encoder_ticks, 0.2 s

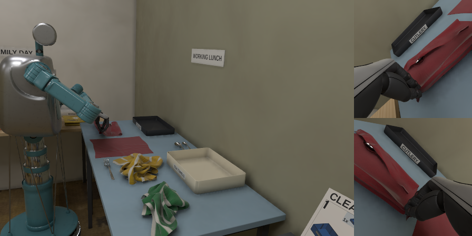R joints 59 28 -89 126 17 -98 91, 380 -61 42, 0 0 -100, 100 0 0, 0, tips 14 40 124, 21 45 124, 5 49 125. L joints 8 36 -32 142 6 -94 47, 355 190 55, 0 0 -100, -100 0 0, 0, tips 16 -39 125, 22 -49 125, 5 -48 126. Torso joints 344. Base. Camera 160 -1744 551, 38 89 -24, 92 -38 5
2719,2366,1040,3478,2245,937,3086,0,14,40,124,21,45,124,5,49,125,2136,2460,1687,3661,2121,982,2581,0,16,-39,125,22,-49,125,5,-48,126,344,0,0,2048

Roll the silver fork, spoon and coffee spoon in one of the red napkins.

2734,2363,1059,3471,2269,935,3071,0,18,67,112,19,30,117,5,41,121,2182,2446,1702,3655,2157,946,2566,0,18,-69,112,19,-31,117,5,-38,120,344,0,0,2048
